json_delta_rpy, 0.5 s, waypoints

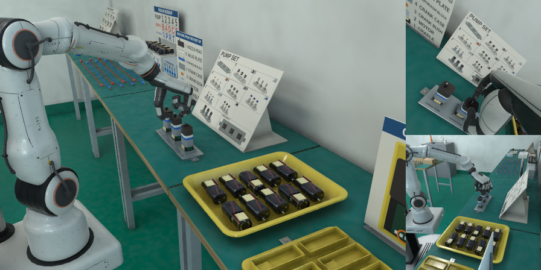R 560 130 97, 2 -2 -100, 96 -26 2, 13, tips 26 42 155, 26 89 156, 9 64 89, -14 61 79, -31 60 72. Base. Camera -145 -846 585, 59 69 -42, 76 -65 -2

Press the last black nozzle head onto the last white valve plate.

{"arm": {"position": {"x": 1.5, "y": -1.3, "z": -4.0}, "rotation": {"roll": -0.1, "pitch": -0.1, "yaw": 0.0}, "grip": 0.00, "thumb": {"thumb_x": 2.2, "thumb_y": 19.9, "thumb_z": -8.9}, "index": {"index_x": 2.6, "index_y": -18.7, "index_z": -8.8}, "middle": {"middle_x": 0.0, "middle_y": 0.0, "middle_z": -0.1}, "ring": {"ring_x": -0.5, "ring_y": -0.3, "ring_z": 0.0}, "little": {"little_x": 1.0, "little_y": -1.0, "little_z": 0.7}}, "base": {"forward": 0.0, "left": -0.2, "turn_left": 0.0}}
